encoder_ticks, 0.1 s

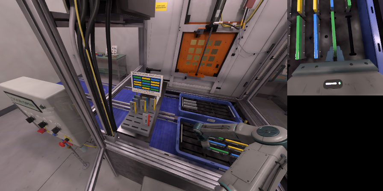R joints 47 66 46 109 -97 71 -29, 518 -217 833, -3 -55 -83, -100 5 0, 9. Torso joints 587. Base. Head 16 35. Camera 8 174 1615, 78 23 -58, 28 -96 0
2583,2799,2573,3284,939,2854,1721,9,587,0,0,2048,2231,2452

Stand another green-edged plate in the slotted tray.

2580,2800,2572,3281,944,2858,1717,27,587,0,0,2048,2230,2452
